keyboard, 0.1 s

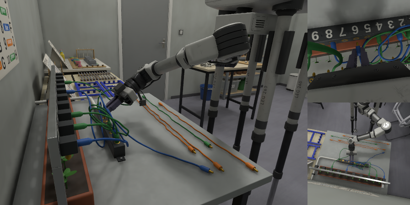R -175 287 707, -67 56 -49, 59 0 -81, 12. Base. Camera 370, 1 33 94, 100 -3 0

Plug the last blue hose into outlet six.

> f5 k1 x12
